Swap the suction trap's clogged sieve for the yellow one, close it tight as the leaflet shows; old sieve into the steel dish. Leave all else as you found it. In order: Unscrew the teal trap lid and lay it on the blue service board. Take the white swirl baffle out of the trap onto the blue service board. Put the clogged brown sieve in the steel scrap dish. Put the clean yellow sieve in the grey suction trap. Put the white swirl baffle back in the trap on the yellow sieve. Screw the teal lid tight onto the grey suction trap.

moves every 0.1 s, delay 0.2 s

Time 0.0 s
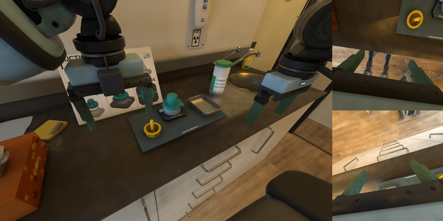C538 R569559320500600500409500459110e634515281 L477547308500600500591500540110e416521269

hold
B501503506
B503510521
B505518539
B506524552
B506527556
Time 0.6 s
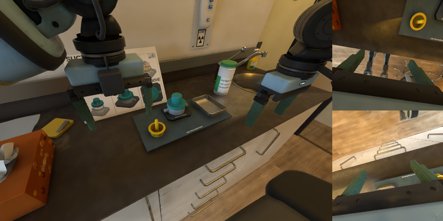C538 R569559320499600500409499459110e635515279 L476547308499600500591501540110e417521271

B506524551
B504518538
B502509520
hold
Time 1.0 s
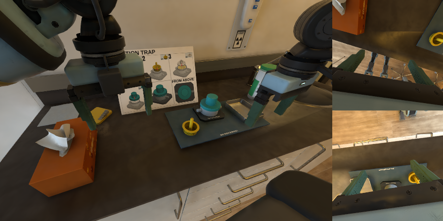C538 R569558320500600500409500460110e637515279 L477547308500600500592500540110e419521271

hold
hold
hold
hold
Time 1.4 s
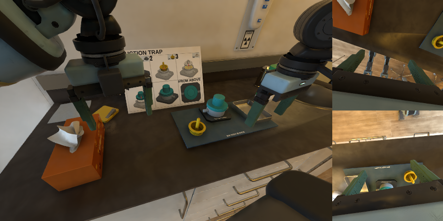C538 R569559320500600500409500459110e633515281 L477547308500600500592500540110e416521269

hold
hold
R498502516500523500500 L486501493e483495490
R494503533500546500500 L470503485e467486478
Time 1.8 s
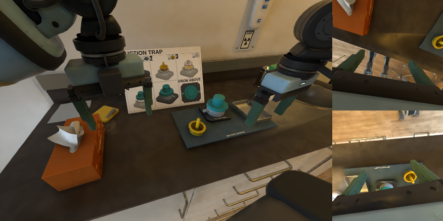C538 R569559320500600500409500459110e634515281 L477547308500600500592500540110e416521269

R491503543500555500500 L457504480e458482468
R490504549501556500500 L453505478e457480461
R491506552501555500500 L453504477e459487460
R491506552501555501500 L453504477e461500463
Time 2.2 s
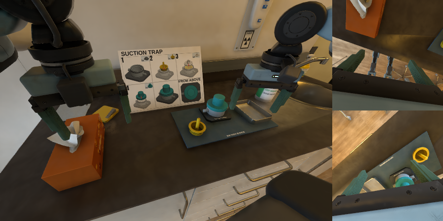C538 R567560334500600499403500524110e627504283 L463549301500600500592500540110e405516261

R490508552501555501500e461487528 L452505477e464509465
R490509551501555500480e466501532 L452505477e466512464
R491512548500556500500e473513534 L452505477e470507459
R493514545501556501464e478519532 L453504477e474503456
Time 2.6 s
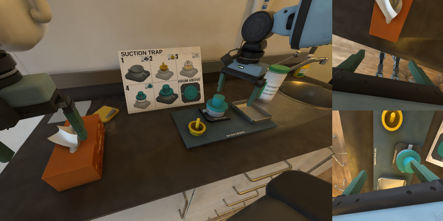C538 R563563357500600499452501588110e609494294 L442551291500600500592500540110e387515244

R495515535501556501500e483518525 L456504478e478506459
R496514525501552500500e484511517 L459504480e482511464
R497508513501532500500 L467503484e487511473
R499503504500511500500 L477502488e492507481
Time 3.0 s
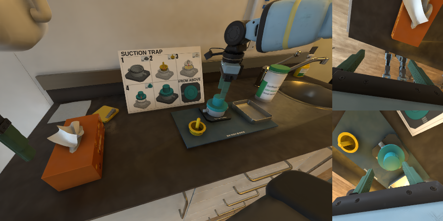C538 R560569374500600499534501594072e598500308 L422553281500600500592500540110e375518225

L489501494
L497500499
hold
hold
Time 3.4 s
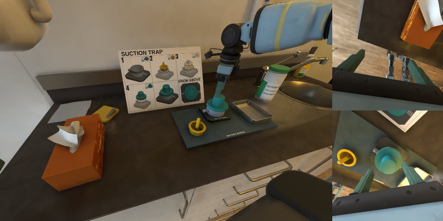C538 R560570376500600500551500586072e595501310 L413554277500600500592500540110e371522216

R502513499501504500500
R505525497501509500500
R505529498500512500500
R502525500500512500500
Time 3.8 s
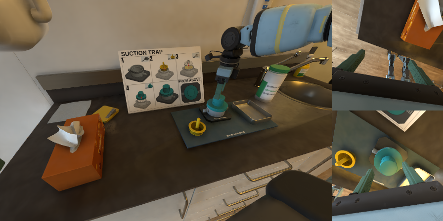C538 R561576376500600500556500583072e597502310 L413554277500600500592500540110e371522216

R500516500500507500500
hold
hold
R500499500500500500464
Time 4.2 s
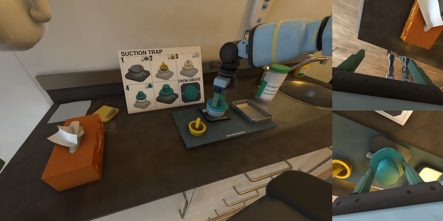C538 R561583375500600500565500576072e597504311 L413554277500600500592500540110e371522216

hold
hold
R500500500
hold
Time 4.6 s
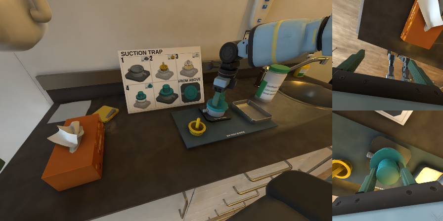C538 R561583375500600500565500576047e597504311 L413554277500600500592500540110e371522216

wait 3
R500500500500477500500
R500500500500454500500
R500500500500445500500
R500500500500445500500
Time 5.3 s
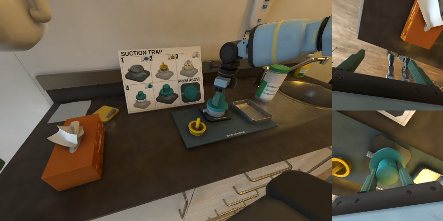C538 R561583375500600500546500589047e598506312 L413554277500600500592500540110e371522216

R500500500500445500500
R500500500500445500500
R500500500500445500500
R500500500500445499500
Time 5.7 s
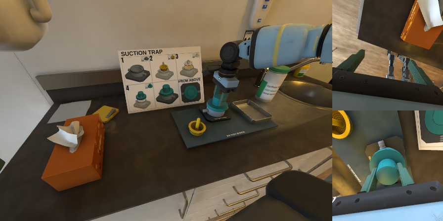C538 R561582375500600500475500597047e601509312 L413554277500600500592500540110e371522216

R500500500500445499500
R500500500500445500500
R501500500500445500500
R501500500501446500500
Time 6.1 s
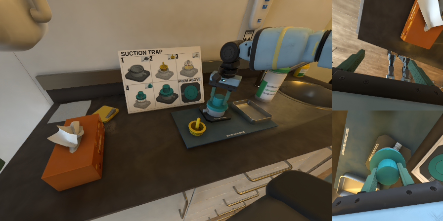C538 R561582376500600500411500546047e603513313 L413554277500600500592500540110e371522216

R500500500501446500500
R500500500501445500500
R500500500501445500500
R501500500501445500500
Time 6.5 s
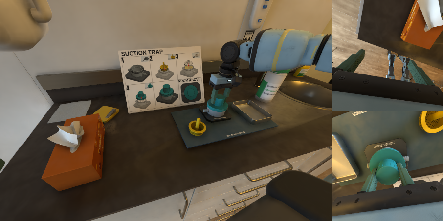C538 R561582375500600499406500466047e605516313 L413554277500600500592500540110e371522216

R501500500501445500500
R500500500501445500500
R500500500501445500500
R500500499501445500500
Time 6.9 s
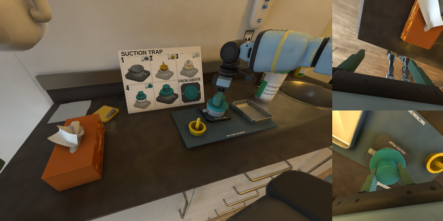C538 R561582375500600499462499408047e605518314 L413554277500600500592500540110e371522216

R501500499501445501500
R501500499501445501500
R500501499501445501500 L500500499
R500501499500445501500
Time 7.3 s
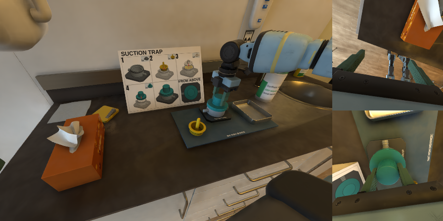C538 R561582375500600500543499410047e606520314 L413554277500600500592500540110e371522216

R500501499500445501500e504508500
R501501499500448501500
R501501499500464501500
R501501499500483501514
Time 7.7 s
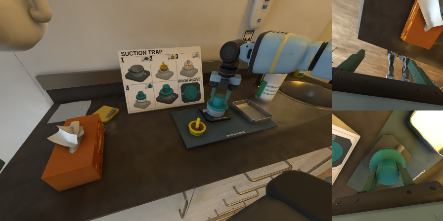C538 R561582376501600500596499471047e607522314 L413554277500600500592500540110e371522216

R500501499500503501509
R500501499500521501500
R500500500500538501500
R500500500500550500500
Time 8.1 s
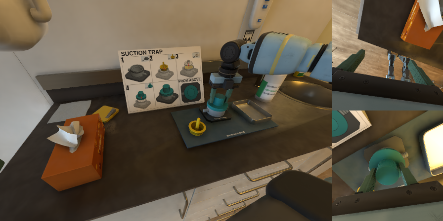C538 R561582375500600500600500496056e607522314 L413554277500600500592500540110e371522216

R499499500500554500500
R499499500500555500500
R500500500500555500500e499498500
R500500501500555500500
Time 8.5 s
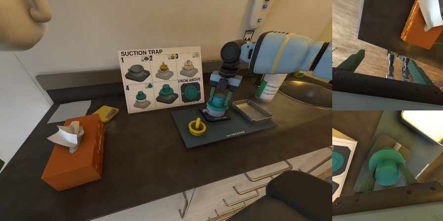C538 R561582375500600500578500437056e607521314 L413554277500600500592500540110e371522216

R501500500500555500500
R500499500500555500500
R500500500500555500500
R500500500500555500500
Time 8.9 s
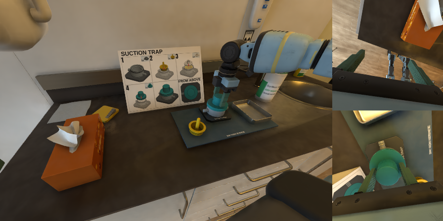C538 R561582375500600500506500400056e606519314 L413554277500600500592500540110e371522216

R500500500500555501500
R500500500500552501500
R500500500500537500500
R500500500500519500481e500501501
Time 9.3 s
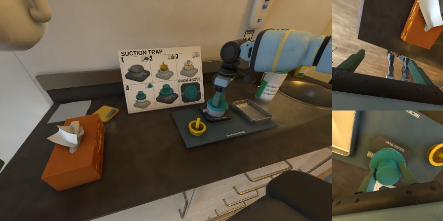C538 R561582375500600500423500436056e605516313 L413554277500600500592500540110e371522216

R499500500500498500500
R500500500500479500500
R500500500500461500500
R500500500500450500500
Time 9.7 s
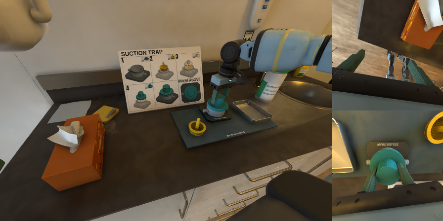C538 R561582375500600500411500454047e605516313 L413554277500600500592500540110e371522216

R500500500500446500500
R500500500500445500500
R500500500500445500500
R500500500500445500500
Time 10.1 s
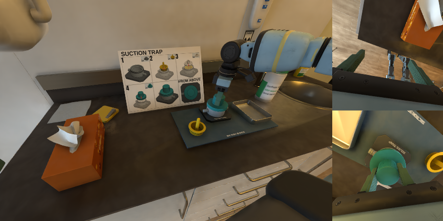C538 R561582375500600500460500408047e606518314 L413554277500600500592500540110e371522216

R500500499500445500500
R500501499501445500500
R500501499501445500500
R500501499501445500500
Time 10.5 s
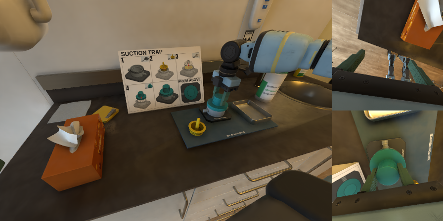C538 R561582376500600500541500409047e606520314 L413554277500600500592500540110e371522216

R500501499501445500500e504508500
R500501499501448500500
R500501498501463500500
R500501498501479500500
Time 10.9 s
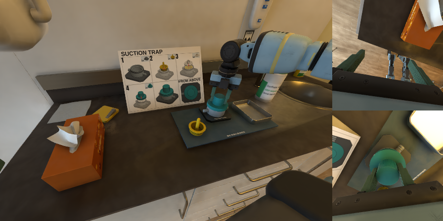C538 R561581376500600499595500469047e607522314 L413554277500600500592500540110e371522216

R501501498500490500500
hold
hold
R501501498500509500514
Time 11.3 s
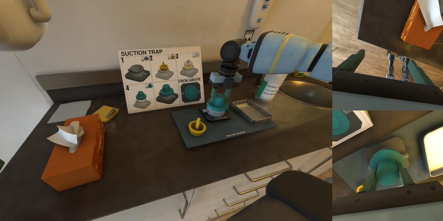C538 R561581376500600500600500508047e607523314 L413554277500600500592500540110e371522216

R501501498500519500509
R500501499500534500500
R500500500500547500500
R499499501500553500500
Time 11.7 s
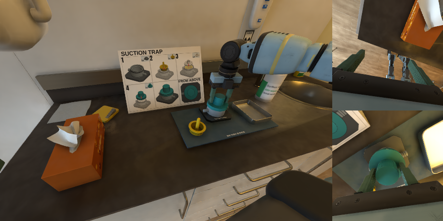C538 R561582375500600500600500495056e607522314 L413554277500600500592500540110e371522216

R499499500501554500500
R500500500501554500500
R501500500500553500500e500499500
R500500500500553500500
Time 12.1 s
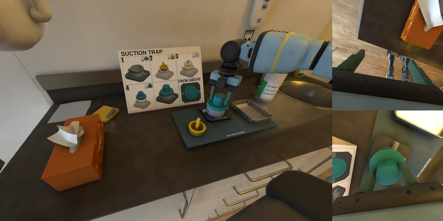C538 R561581375500600500569500428056e606520314 L413554277500600500592500540110e371522216

R500501500500554500500
R500500500500554501500
R500499500500554501500
R500500500499554500500
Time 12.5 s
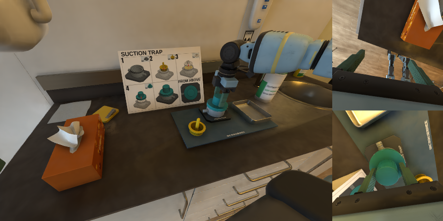C538 R561582375500600500485500401056e606519314 L413554277500600500592500540110e371522216

R499500500499553500500
R500500501500553500500
R500500500500554500500
R500500500500554500500
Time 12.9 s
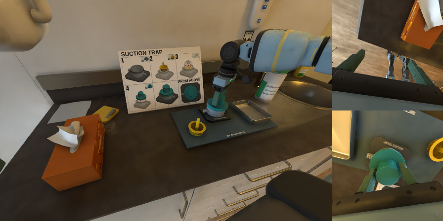C538 R561582375500600500424500435056e605517314 L413554277500600500592500540110e371522216

R500500500500553500500
R500499500500553500500
R500500500500554500500e498496499
R500500500500554500500
